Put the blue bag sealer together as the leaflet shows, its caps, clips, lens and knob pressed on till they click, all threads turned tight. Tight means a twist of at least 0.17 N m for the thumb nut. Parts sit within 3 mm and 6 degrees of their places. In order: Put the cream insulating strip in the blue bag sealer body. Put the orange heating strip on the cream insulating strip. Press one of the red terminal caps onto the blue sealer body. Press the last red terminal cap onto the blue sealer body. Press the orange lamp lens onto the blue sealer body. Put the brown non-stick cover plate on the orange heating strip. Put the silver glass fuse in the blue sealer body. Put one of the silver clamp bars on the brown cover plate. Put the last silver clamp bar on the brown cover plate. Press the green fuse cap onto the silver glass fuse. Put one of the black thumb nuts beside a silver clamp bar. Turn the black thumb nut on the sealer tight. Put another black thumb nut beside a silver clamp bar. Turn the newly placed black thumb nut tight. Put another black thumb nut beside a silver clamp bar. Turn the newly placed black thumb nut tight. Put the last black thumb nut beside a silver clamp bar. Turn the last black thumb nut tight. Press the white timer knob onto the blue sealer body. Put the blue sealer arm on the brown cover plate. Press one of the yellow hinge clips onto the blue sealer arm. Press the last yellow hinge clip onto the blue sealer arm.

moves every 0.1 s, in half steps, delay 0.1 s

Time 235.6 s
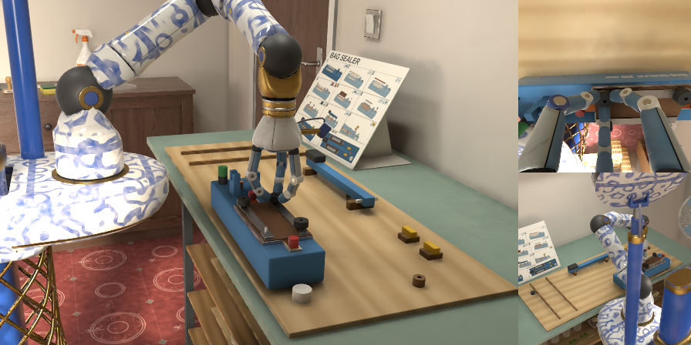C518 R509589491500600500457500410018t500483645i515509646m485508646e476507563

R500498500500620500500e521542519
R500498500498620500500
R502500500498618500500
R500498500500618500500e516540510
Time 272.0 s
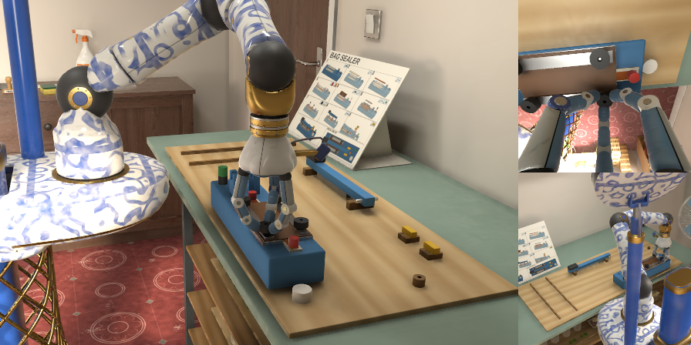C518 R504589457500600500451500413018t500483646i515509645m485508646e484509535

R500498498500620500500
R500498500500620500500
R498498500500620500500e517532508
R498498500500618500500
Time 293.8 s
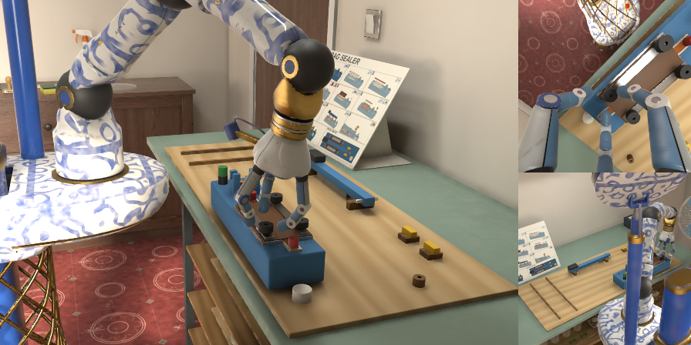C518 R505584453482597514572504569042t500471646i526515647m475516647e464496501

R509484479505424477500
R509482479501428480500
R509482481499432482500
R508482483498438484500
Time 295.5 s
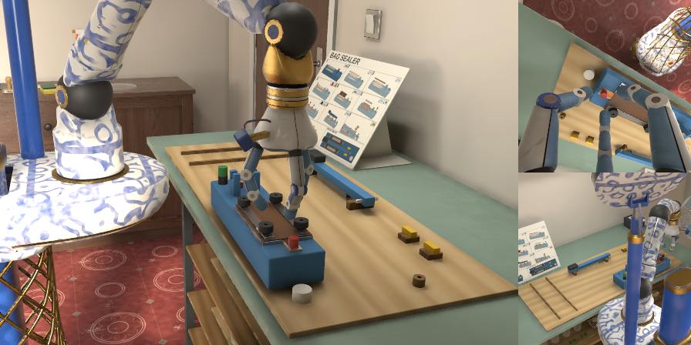C518 R510575444500600500468500595042t500471646i526515647m475515647e453490496

R500472498500518500500
R502474498500550500500
R505486495500584500500
R505496495500602500500
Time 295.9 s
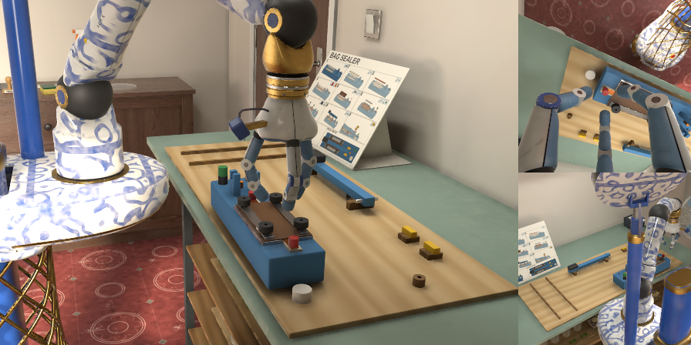C518 R510571443500600500492500600042t500471646i526515647m475515647e454490498

R505498495500608500500
R505498495498610500500
R507500495498610500500
R505500495500610500500
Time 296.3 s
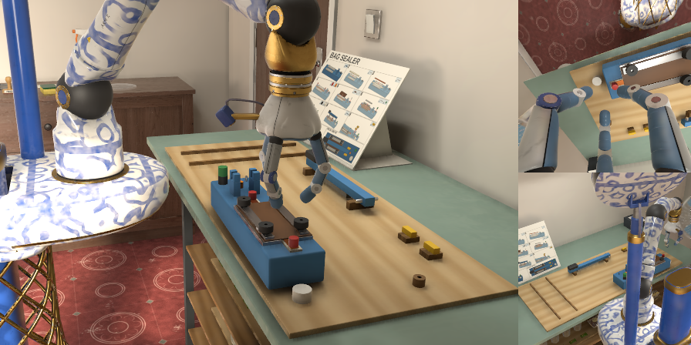C518 R511570442500600500565500576042t500471646i526515647m475515647e457491500

R505500495500610500500
R505502495500610500500
R505502495500610500500
R505502493500610500500
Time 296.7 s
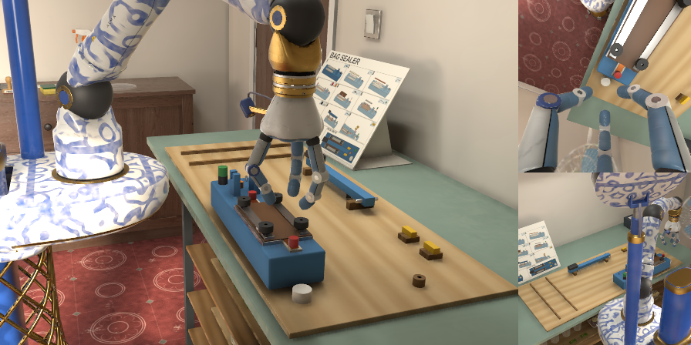C518 R512571441500600500600500508042t500471646i526515647m475515647e461493502

R505502495500610502500
R505504495500610502500
R505504495498610500500
R505504495498610500500
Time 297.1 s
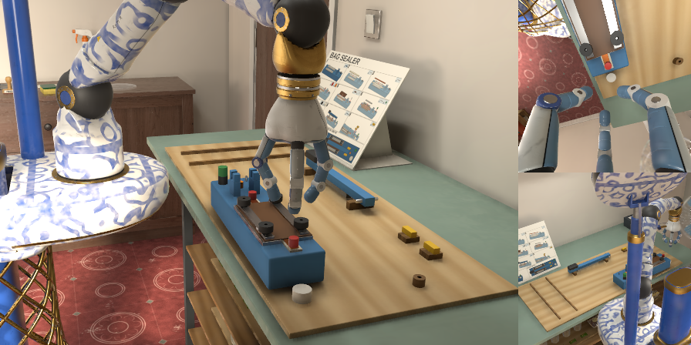C518 R514571440500600500575500434042t500471646i526515647m475515647e465496504

R505502495498610500500
R505502495500610500500e524518511
R505502495500610500500
R505504495498608500500
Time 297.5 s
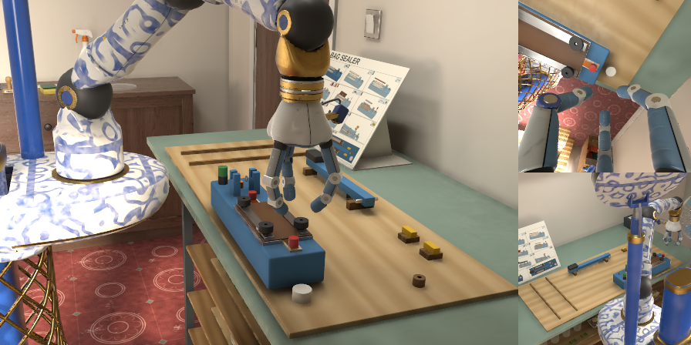C518 R515572439500600500506500400042t500471646i526515647m475515647e470499506

R505506493498610500500
R505506495498610500500
R505508495500610500500
R505510495500610500500
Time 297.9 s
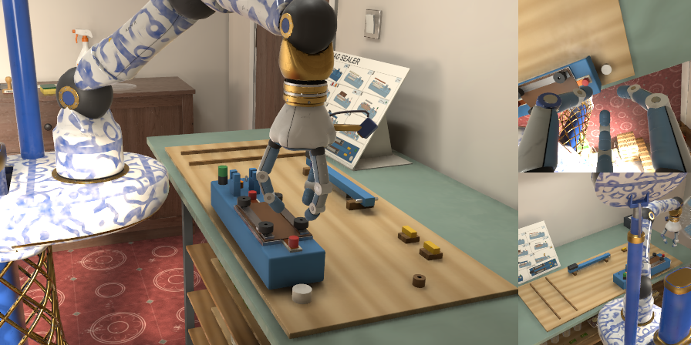C518 R516573438500600500433500426042t500471646i526515647m475515647e474503507

R505512495498610500500
R505514495498610500500
R505518495498610500500
R505522493500610500500
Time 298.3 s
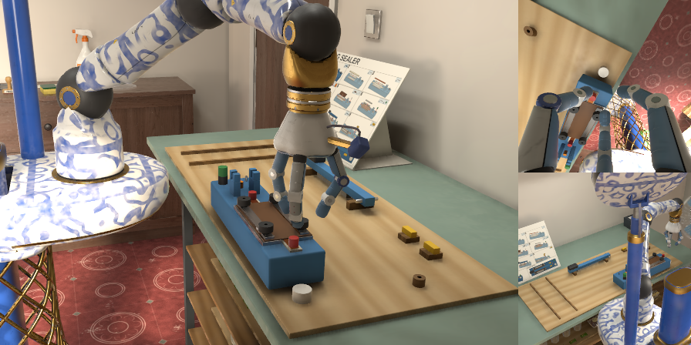C518 R517576437500600500400500496042t500471646i526515647m475515647e477507507

R505528495500610500500e523534505
R505538495498610500500
R505544495498604500500
R504538497500576500500
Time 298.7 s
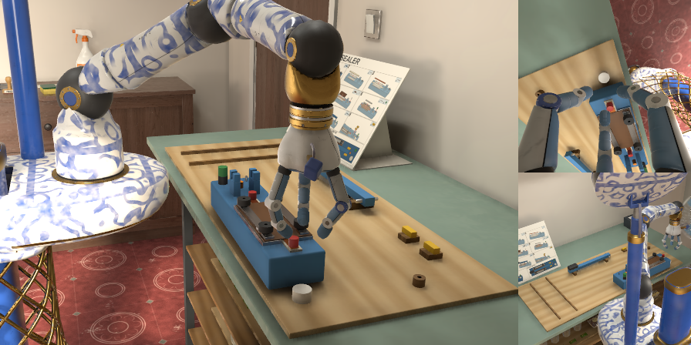C518 R518582436500600500427500568042t500471646i526515647m475515647e482515508

R502528498500542500500
R500524500500526500500
R498526498500522500500e521536509
R495526497500522500500e537570517
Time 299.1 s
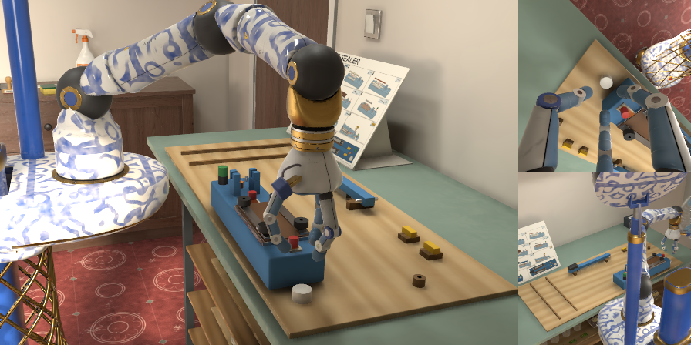C518 R519589435500600500452500588042t500471646i525515647m475515647e484519509

R493528493500526502500e549626515
R502526500498518500500e543648516
R509528509498506498500
R505520509
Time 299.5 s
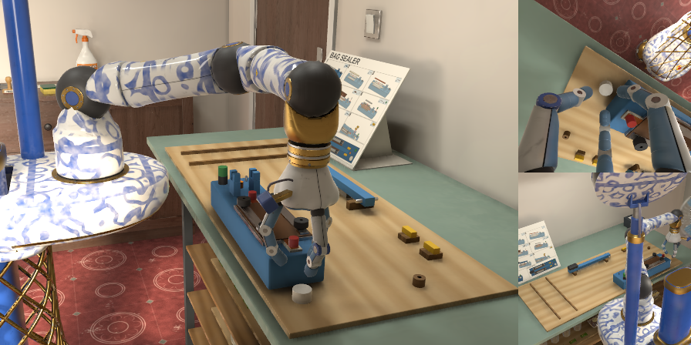C518 R518594435499600499465500594042t500471646i525515647m475515647e492543513

hold
hold
hold
R500480500
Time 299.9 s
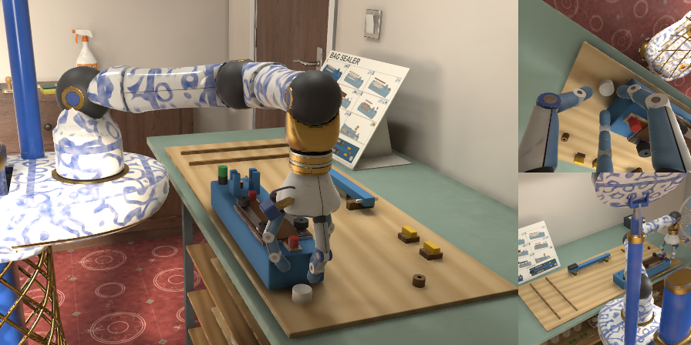C518 R519596436500600500465500594042t500471646i525515647m475515647e493543513

R500460498500494500500e497486490
R500442498500472500500e494480489
R500436500502444500500e492472485
R500446500502418500500e489458491
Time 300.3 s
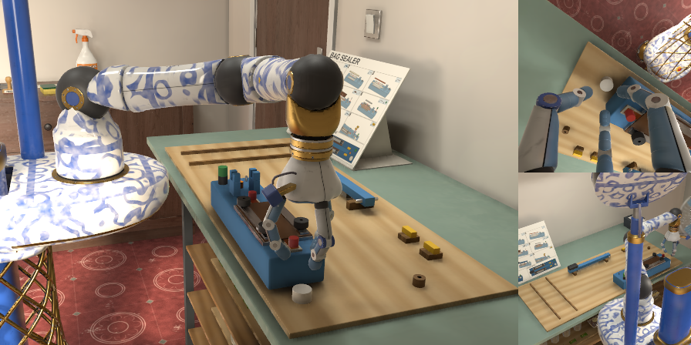C518 R519587435500600499453500588042t500471646i525515647m475515647e491539511

R500466498502402500500e489460491
R502482500500392500500e494472497
R502492500500392500500e496484499
R500498500500392500500e498490498
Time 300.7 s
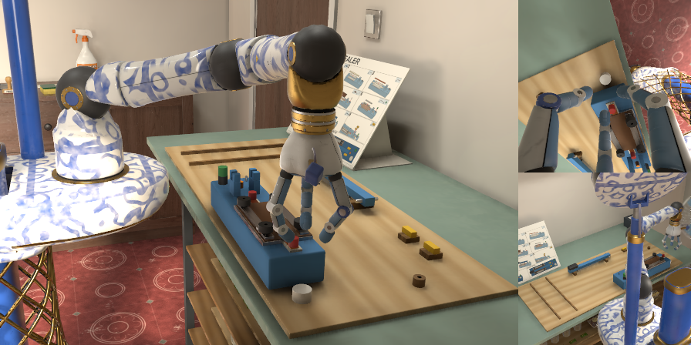C518 R519581435500600500407500536042t500471646i525515647m475515647e490532510

R500504498502392500500
R500514498502392498500e500500500
R500530500500394498500e506510503
R500554500500410500500e509524507
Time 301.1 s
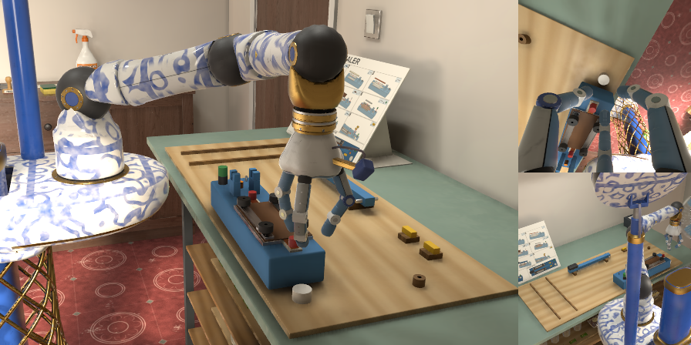C518 R519583435500600500408500461042t500471646i525515647m475515647e490532510

R500572500500430500500
R500568498500458500500
R500548500500482500500
R500526500
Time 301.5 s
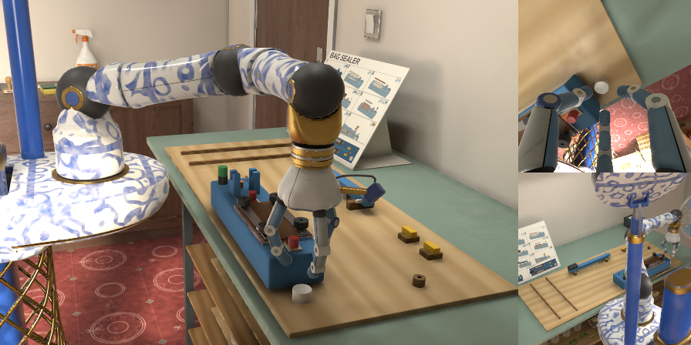C518 R519596435500600501433500426042t500471646i525515647m475515647e491538511

hold
hold
hold
hold
R500510500
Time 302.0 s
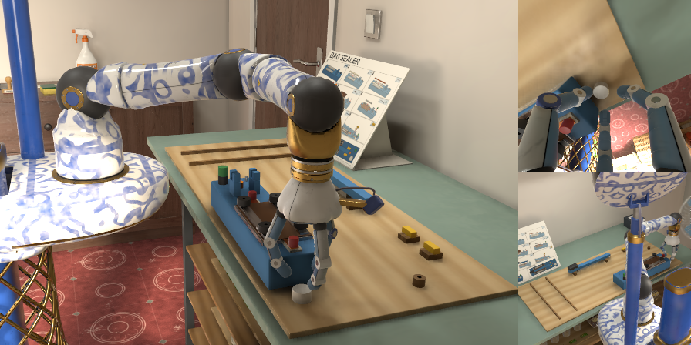C518 R519598435500600501434500425042t500471646i525515647m475515647e491538511

R500522500
R500530500
R498530500t500502501i497498500m503498500
R498524500t500504501i495497500m505497500
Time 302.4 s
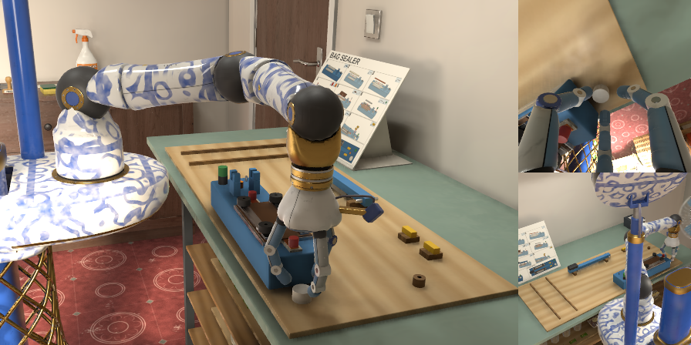C518 R519603435500600501434500425042t500471646i525515647m475515647e492540512

R500518500t500504500e503516504
Rt500506500i495497500m505497500
R500504500t500506500i495497500m503498500
Rt500501500i495497500m501499500
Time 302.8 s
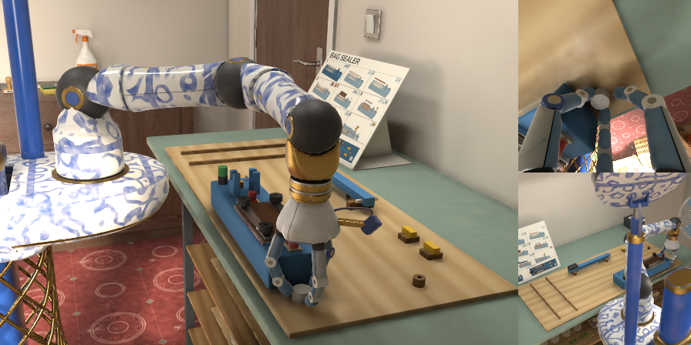C518 R519606435500600501434500425031t500476647i520512647m480513647e492542512

Ri495497499m500499499
Rt500499499i495497500
Ri495497500
Ri496497500
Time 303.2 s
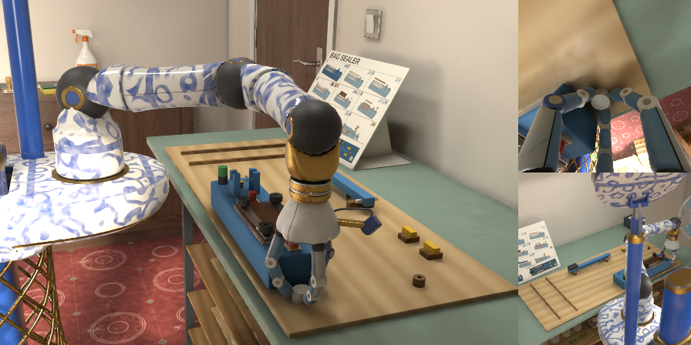C518 R519606435500600501434500425028t500475647i514508647m479513647e492543512

Ri495497500
Ri499499499
Rt500507498i492496496m508495497
R500498500t500512495i487493492m514492493
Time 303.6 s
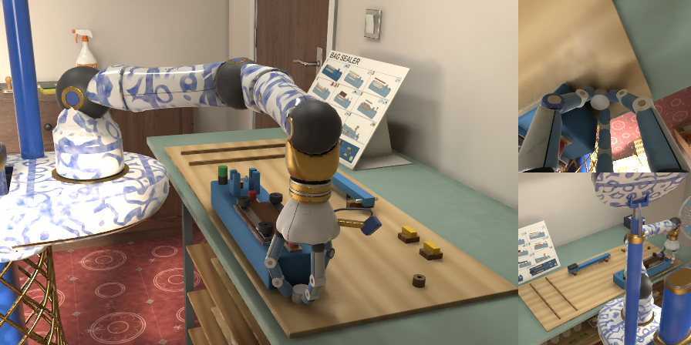C518 R519606435500600500434500425026t500475647i512507647m479512647e492543512

R500484500t500512495i487493492m515491493
R500466500
R500440502i489493493
R499418508500498500500
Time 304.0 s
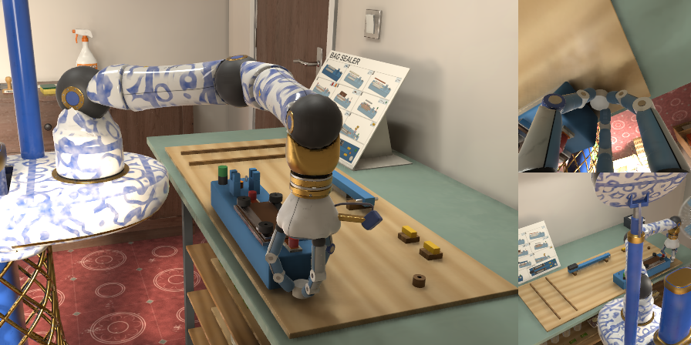C518 R519602435500600500434500425022t500477646i510506646m481512646e492539512

R493398523500492500500e495450519
R488394546500488500500t500512495i488492492m515489492e498448541
R481420579500478500500t500514494i486491491m517488491e503454580
R475452609502470500500t500515494i484490490m518487490e504462613
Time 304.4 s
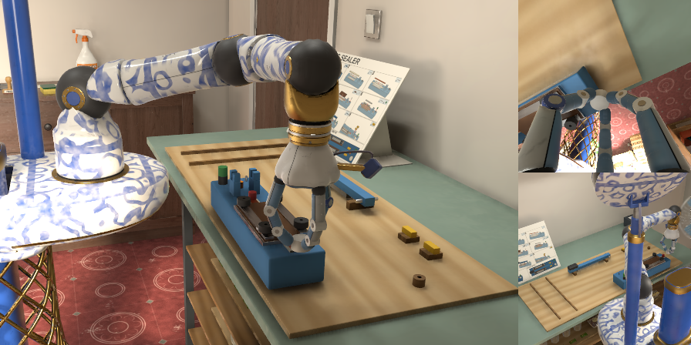C518 R517581441501600500438500421022t500477646i510506646m481512646e491528521

R469472625502466502500t500515493e498470630
R467480628500464502500i485491490e488474631
R468484630501464504500t500507497i491496494m510495495e478476630
R468484632503464504500t500506498e467478626
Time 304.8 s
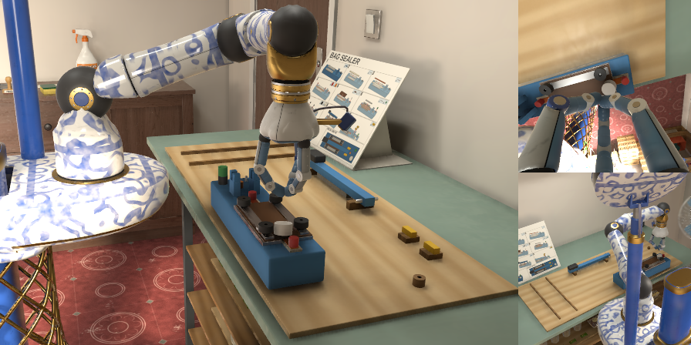C518 R511576466502600499460500409000t500487642i501499640m491504641e489522549

R472486615503468504500t500496504i505505506m496504505e464484606
R483492567502480502500t500496504m497503505
Rt500498503i503503505m498502504
Rt500502502i500500503m502499502
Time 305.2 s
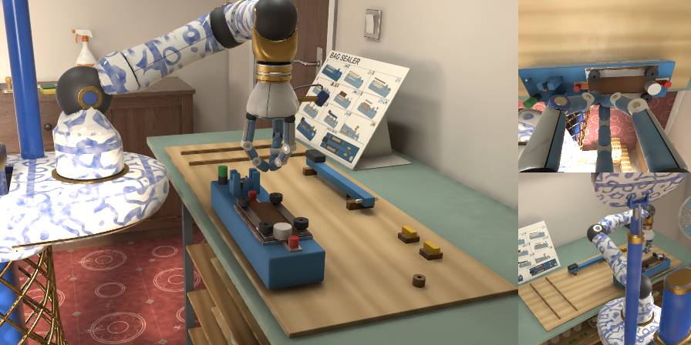C518 R507573485501600500477500403007t500484646i504502645m488507646e484520563

R500500500500500500500t500504501m504498501
Rt500505500m504498500
Rt500506500m505497500
Rt500506500i499500499m506497499
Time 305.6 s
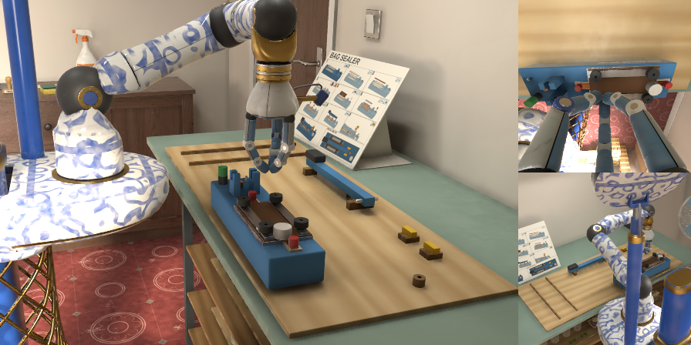C518 R507573485501600500477500403003t500488647i505502647m491505647e484520563

Rt500506500m506497499
Rt500504499i497499498m504498498
Rt500505497i493496496m507496496
Rm507496496
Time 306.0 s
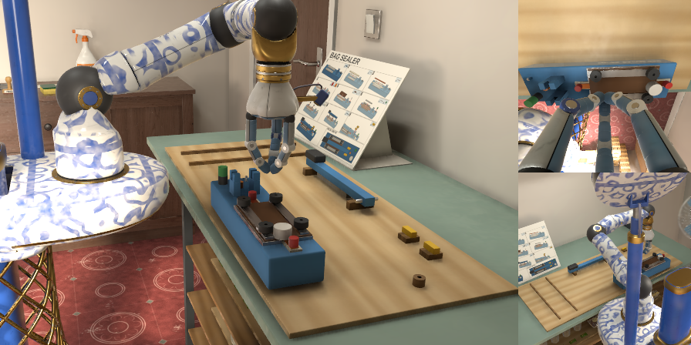C518 R507573485501600500477500403000t500492647i505503648m493504648e484520563

hold
R500496500
R500488500
R499482496500498500500t500503498i495497497m505497497
R501480490500494500500t500495500i504502499m497502499
R505484477500486500500t500485500i515508499m487508499
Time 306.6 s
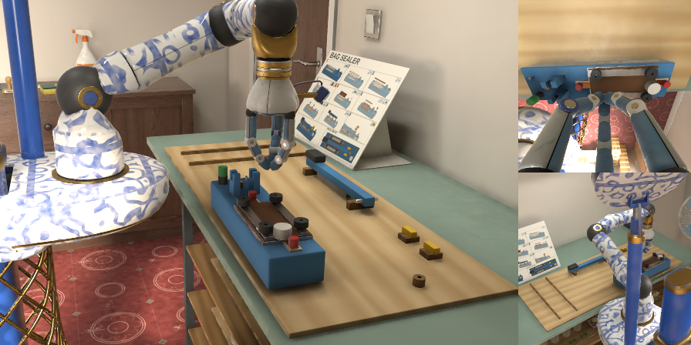C518 R507571485501600500478500403000t500491647i505503647m493503647e483518562

R507496465500476500500t500483499i518511499m483510499
R508508453500468500500t500485500e512496456
R508516442500462500500i509506500e515502447
R509522436500460500500e516504441
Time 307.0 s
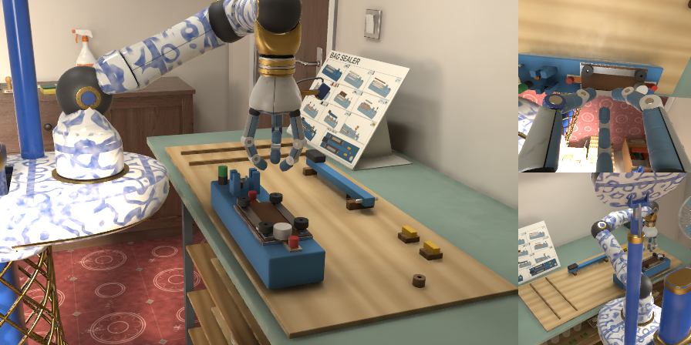C518 R508571477500600500496500400035t500474646i521513646m478512646e485517553

R511524434500458500500
R510524438498460500500
R509524446498464498500
R508522456500470498500
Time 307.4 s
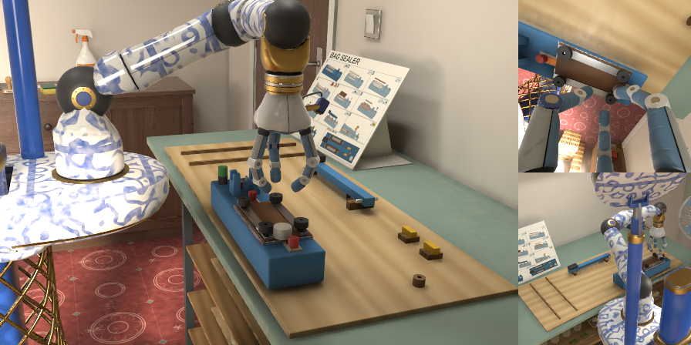C518 R510576464499600500525500403040t500472647i524514646m476514646e488517541

R507520465500476498500
R504518473500484500500e507514477
R502516486498490500500
R501512492
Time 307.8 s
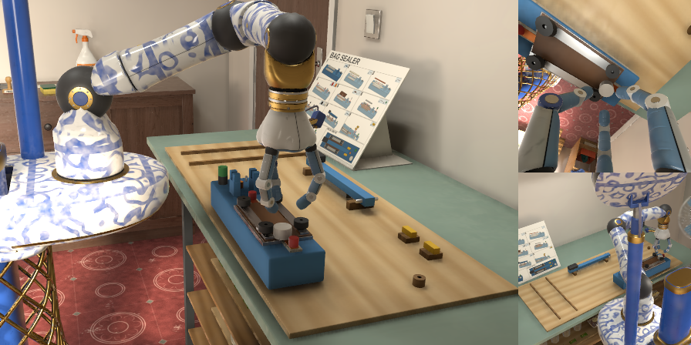C518 R511580457500600501540501408040t500472647i524514646m476514646e489519535

R500506498500498498500
hold
R500500500500500500500
hold
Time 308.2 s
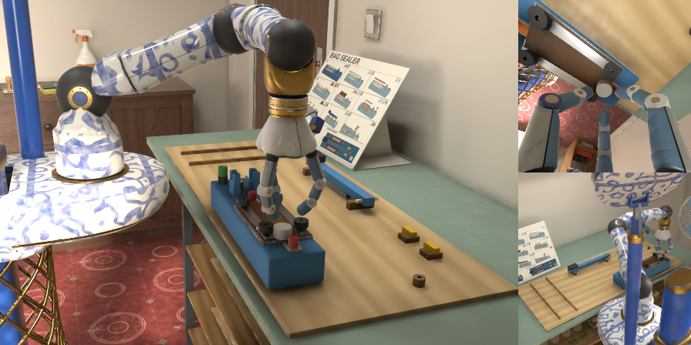C518 R511581456500600500541500409040t500472647i524514646m476514646e489519535

hold
hold
R498510502
R498522502
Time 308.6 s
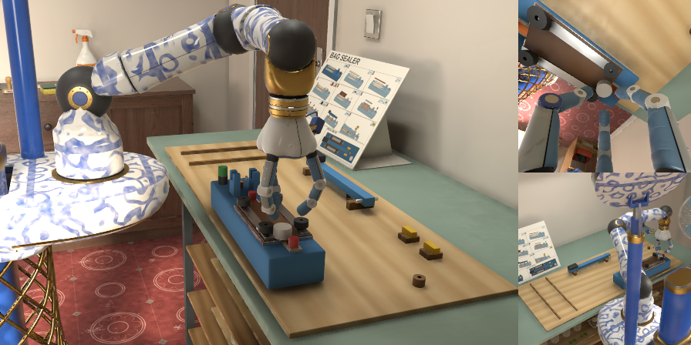C518 R511582456500600500541500409040t500472647i524514646m476514646e489520535

R500530502
R500530500t500503500i498499500m502499500
R500524500t500506500i496498500m504498500
R500518500
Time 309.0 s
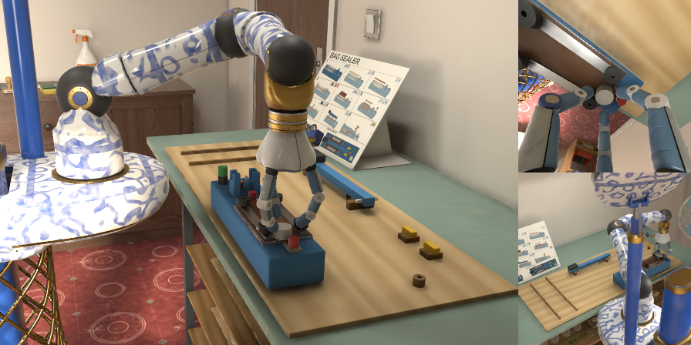C518 R511588456500600500541500409036t500474647i523514646m477513646e490522535

Rt500506500i496497500m504498500
Rt500505500i496497500m504498500
Rt500505500m504498500
Rt500501500i499499500m500501500
